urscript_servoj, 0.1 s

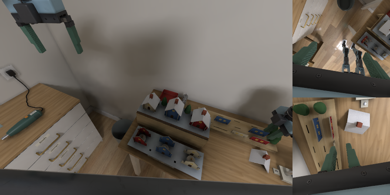R joints 106 83 -107 99 -92 75 -60, 393 -523 939, 1 0 -100, -97 24 0, 24. L joints -17 145 40 88 135 -87 31, 471 287 1261, 1 0 -100, 0 -100 0, 110. Torso joints 491. Base. Camera 129 4 1415, 69 3 -72, 5 -100 0
servoj([1.8575, 1.4412, -1.8744, 1.7221, -1.6046, 1.3059, -1.0429]) # right
rq_move(199) # right
servoj([-0.3034, 2.5345, 0.7067, 1.5306, 2.3515, -1.5141, 0.5367]) # left
rq_move(0) # left
set_torso([0.491])
set_base([0.000, 0.000, 0.0000])

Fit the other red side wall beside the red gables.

servoj([1.8787, 1.3913, -1.9975, 1.5615, -1.5564, 1.1884, -1.0485]) # right
servoj([-0.2971, 2.5338, 0.7079, 1.5305, 2.3520, -1.5174, 0.5370]) # left
set_torso([0.490])
